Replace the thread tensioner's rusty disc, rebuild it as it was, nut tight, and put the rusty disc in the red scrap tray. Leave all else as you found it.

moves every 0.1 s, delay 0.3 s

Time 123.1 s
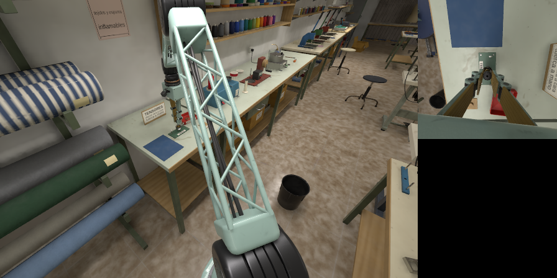C538 R452657501500600500438500579025e483508407

R500501501500543500500
R500501500501543500500
R500501500501543500500
R500501500501542500500
R500501501500542500500
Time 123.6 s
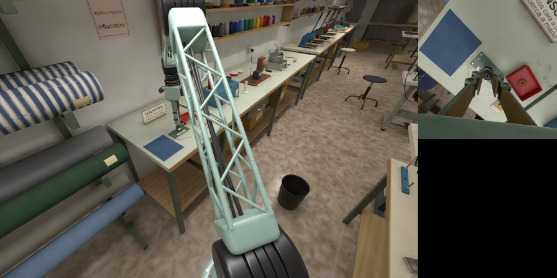C538 R452657501500600499510501599025e483508407

R500501500500543500500
R500501500500538500510
R500501500500522500509
hold
hold
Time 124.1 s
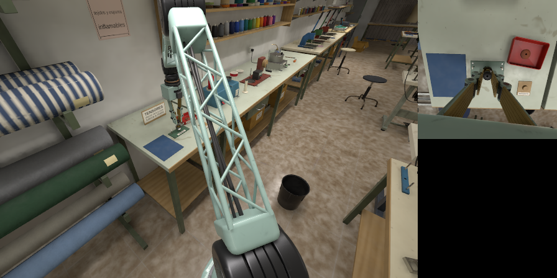C538 R452657501500600500576500565025e483508407

R500500500
hold
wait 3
R500500500500484500500
R500499500500467500500
R500499500500458500500
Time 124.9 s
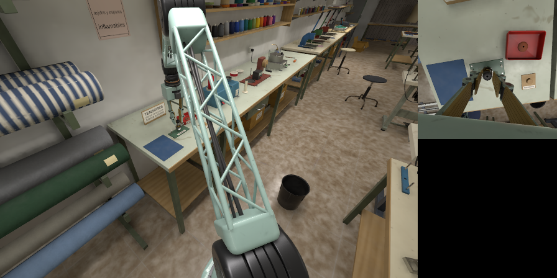C538 R452657501500600500583500555034e483508407

R500499500500457500500
R500500500500457500500
R500499500500458500500
R500499500500458500500
R500499500500458500500
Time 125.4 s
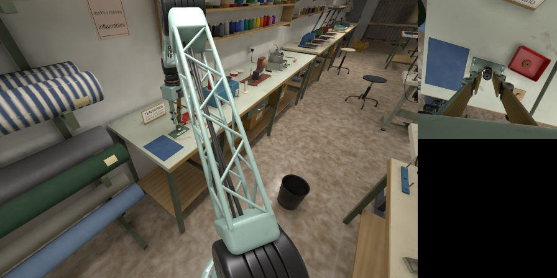C538 R452657501500600500544500590034e483508407

R500500500500458500500
R500500500500458500500
R500500500500457500500
R500501500500458500500
R500500500500458500500
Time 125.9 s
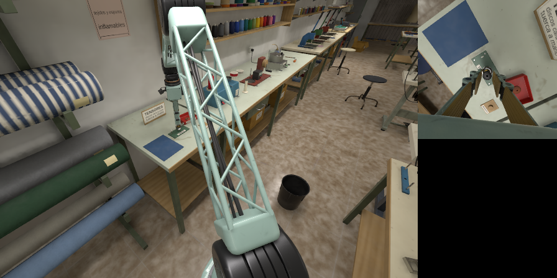C538 R452657501500600500471500596034e483508406

R500500500500458500500
R500500500500458500500
R500500500500458500500
R500500500500458500500
R500500500500457500500
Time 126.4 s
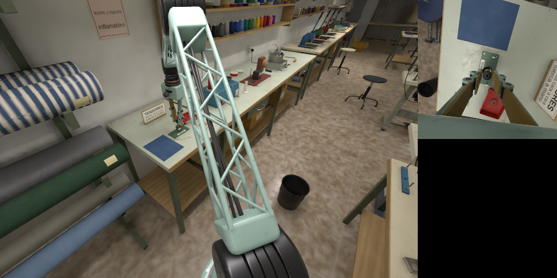C538 R452657501500600500413500549034e483508406

R500500500500458500500
R500500500500458500500
R500500500500458500500
R500500500500458500500
R500500500500458500500
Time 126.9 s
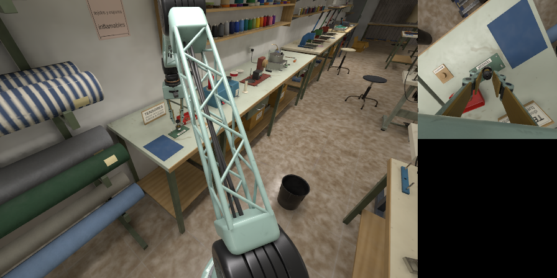C538 R452657501500600500403500476034e483508407

R500500500501458500500
R500500500501458500500
R500500500500457500500
R500500500500457499500
R500500500500458499500
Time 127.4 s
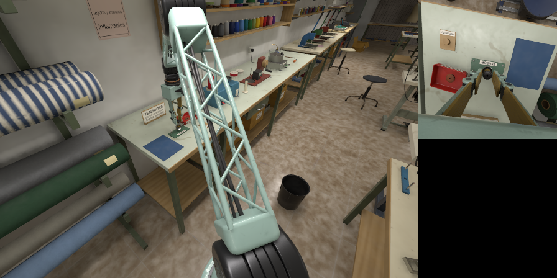C538 R452657501500600500446500416034e483508407

R500500499500458500500
R500500500500458500500
R500500500500458500500
R500500500500458500500
R500500500500458500500
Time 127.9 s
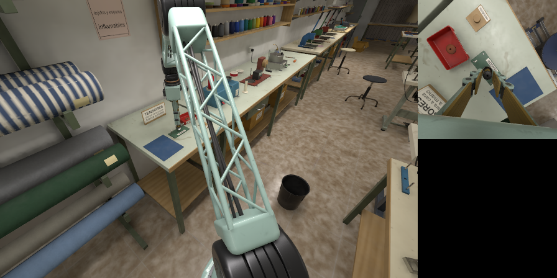C538 R452656501500600500519500402034e483508406

R500500500500458500500
R500500500500458500500
R500500500500458500500
R500500500500458500500
R500500500500462500484
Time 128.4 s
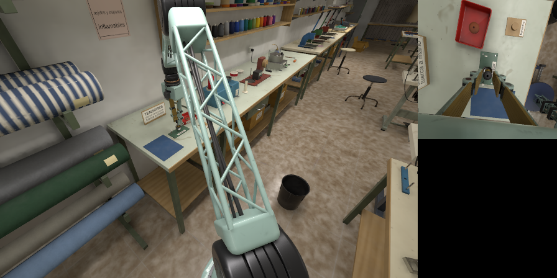C538 R452657501500600500581500441034e483508406

R500500500500475500500
R500500500500490500500
R500500500500500500500
R500500500500508500500
R500500500500523500500
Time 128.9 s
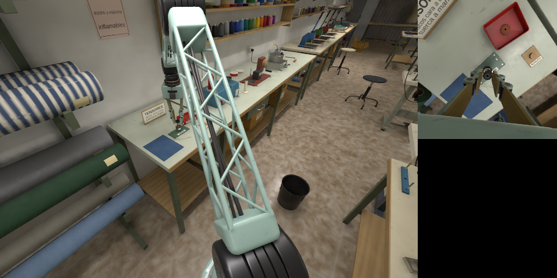C538 R452657501500600500600500503026e483508406

R500500500500536500490
R500500500500541500500
R500500500500542500500
R500500500500542500500
R500500500500542500500
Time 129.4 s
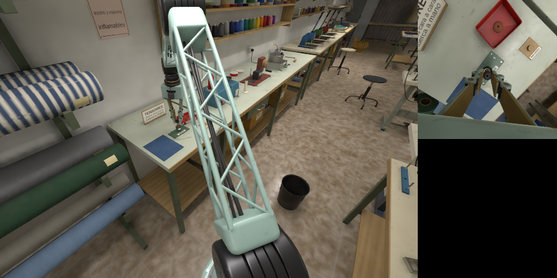C538 R452657501500600500597500477025e483508406

R500500500500542500500
R500500500500543500500
R500500500500543500500
R500500500500542500500
R500500500500542500500
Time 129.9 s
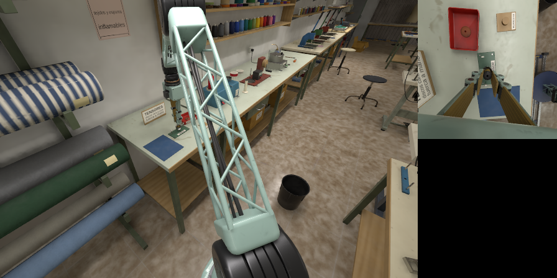C538 R452657501500600500555500417025e483508407

R500500500500542500500
R500500500500542500500
R500500500501542500500
R500500500501542500500
R500500500500543500500
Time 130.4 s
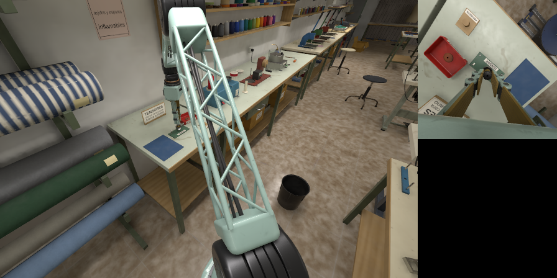C538 R452657501500600500482500402025e483508407

R500500500500542500500
R500500500500542500500
R500500500500542500500
R500500500500543501500
R500500500500542500500
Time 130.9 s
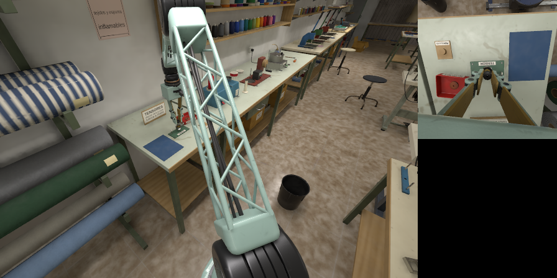C538 R452657501500600500420500441025e483508406

R500500500500542500500
R500500500500542500500
R500500500500542501500
R500500500500543500500
R500500500500543500500
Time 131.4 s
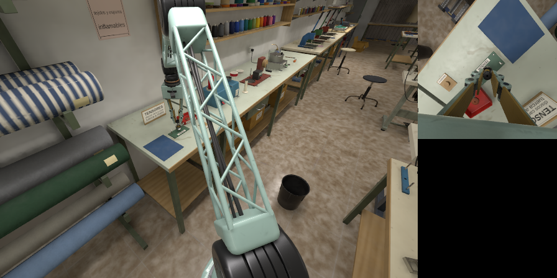C538 R452657501500600500401500512025e483508407

R500500500500542500500
R500500500500542501500
R500500500500542500500
R500500500500542500500
R500500500500542500500
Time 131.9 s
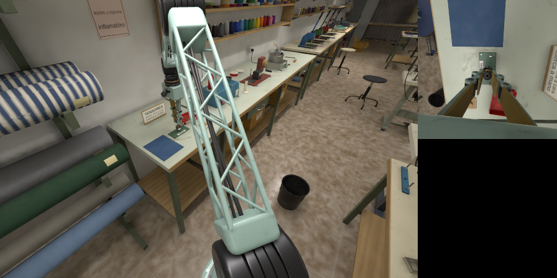C538 R452657501500600500436500577025e483508407

R500500500500542500500
R500500500500543500500
R500500500500543500500
R500500500500542500500
R500500500501542500500
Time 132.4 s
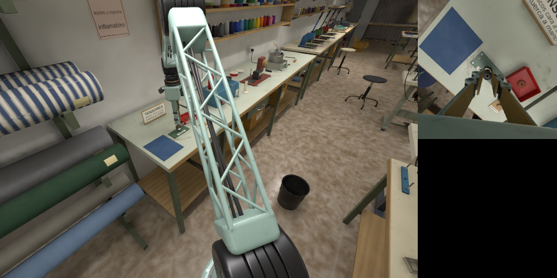C538 R452657501500600500506500600025e483508407

R500500500501542500500
R500500500500535500510
R500500500500519500509
hold
hold
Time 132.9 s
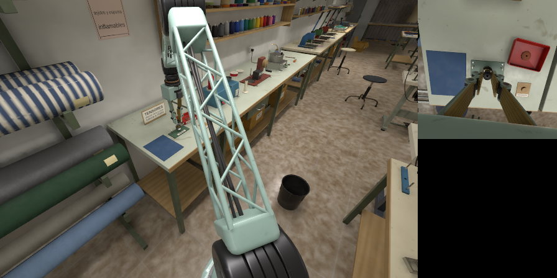C538 R452657501500600500573500568025e483508407

hold
hold
hold
hold
R500500500500483500500
R500500500500466500500
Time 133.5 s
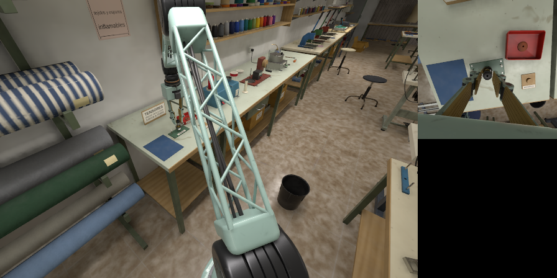C538 R452657501500600500583500555034e483508407

R500500500500458500500
R500500500500458500500
R500500500500458500500
R500500500500458500500
R500500501500458500500
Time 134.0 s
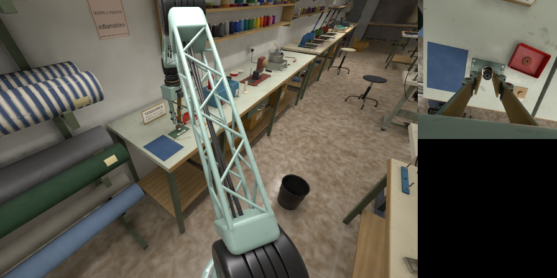C538 R452657501500600500551500586034e483508406

R500500501500457500500
R500500500500458500500
R500500499500458500500
R500500500500458500500
R500500500500458500500
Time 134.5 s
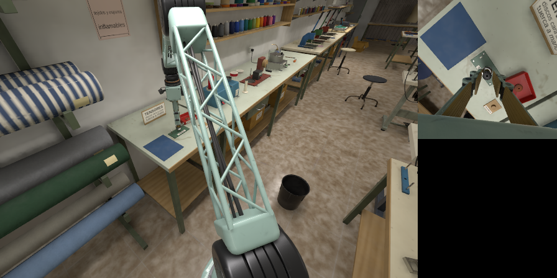C538 R452657501500600500478500597034e483508407

R500500500500458500500
R500499500500458500500
R500500500500458500500
R500500500500457500500
R500500500500457500500
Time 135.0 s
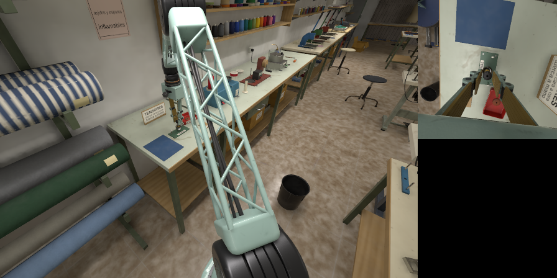C538 R452657501500600500417500556034e483508407

R500500500500458500500
R500500500500458499500
R500500500500458500500
R499500500500458500500
R500500500500458500500
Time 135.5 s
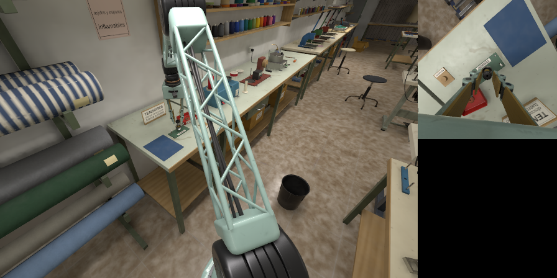C538 R452657501500600500401500483034e483508407

R500500500501458500500
R500500500501458500500
R500500500500458500500
R500500500500458500500
R500500500500458500500
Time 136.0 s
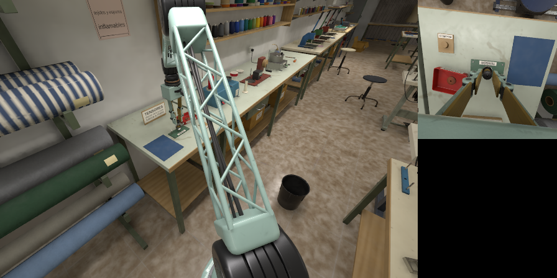C538 R452657501500600500440500420034e483508407

R500500500500458500500
R500500501500458500500
R500501500500458500500
R500499499500457500500
R500500500500458500500
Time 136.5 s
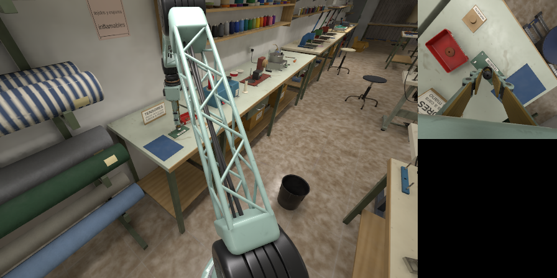C538 R452657501500600500511500401034e483508407

R500500500500458500500
R501500500501458500500
R500500500501458500500
R500500500500458500500
R500500500500458500500
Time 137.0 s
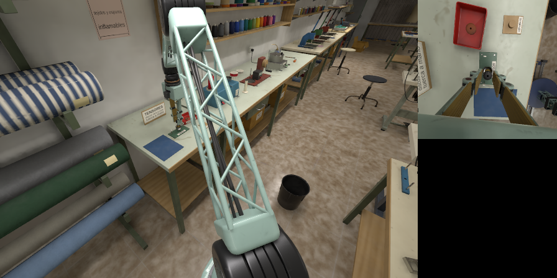C538 R452657501500600500576500435034e483508407

R500500500500462500484
R500499500500475500500
R500500501500489500500
R500501500500500500500
R500501500500509500500
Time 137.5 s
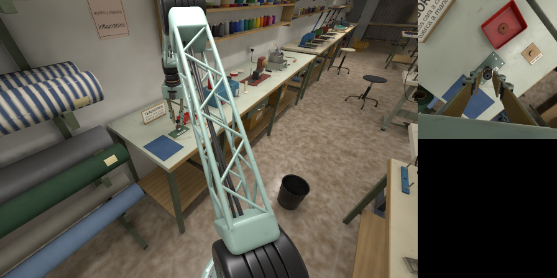C538 R452657501500600500600500501031e483508407

R499501500500523500500
R499501500500536500490
R500501500500542500500
R500501500500543500500
R500501500500542500500
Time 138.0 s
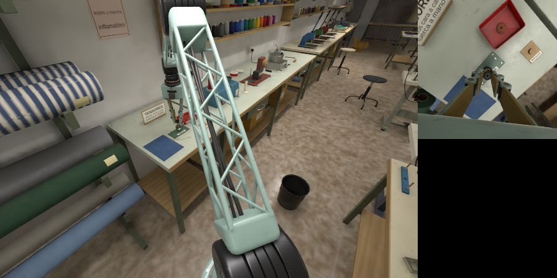C538 R452657501500600500599500484025e483508407

R499501500500542500500
R499501500500542500500
R499501500500542500500
R500501500500542500500
R500501500500542500500
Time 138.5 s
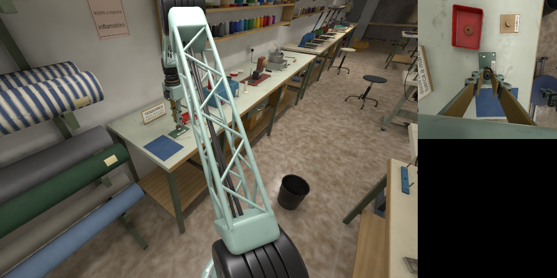C538 R452657501500600500561500421025e483508407

R500501500500543500500
R499501500500542500500
R499501500501542500500
R499501500501542500500
R500501500500542500500
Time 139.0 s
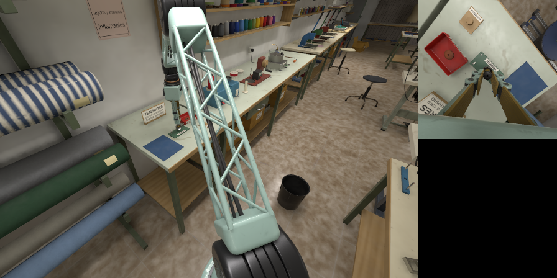C538 R452657501500600500490500401025e483508407

R500501500500543500500
R500501500500543500500
R499501500500542500500
R499501500500542500500
R499501500500542500500
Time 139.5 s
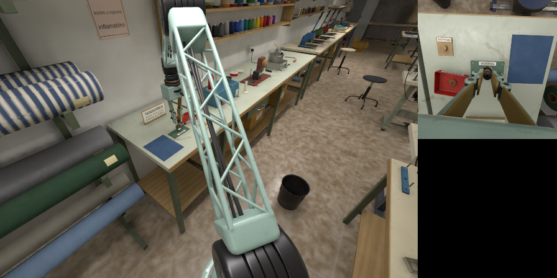C538 R452657501500600500424500435025e483508407

R500501500501542500500
R500501500501542500500
R500501500500542500500
R499501501499542501500
R499501500500543501500
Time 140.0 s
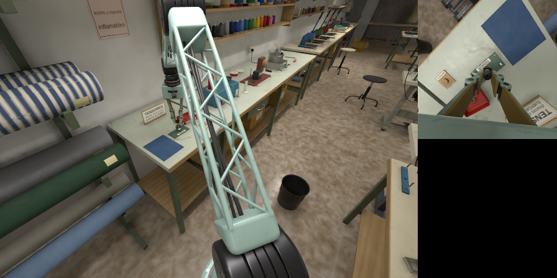C538 R452657501500600500400500504025e483508407

R500501500500543500500
R500501500500542500500
R500501500500542501500
R500501500500542500500
R500501500500542500500
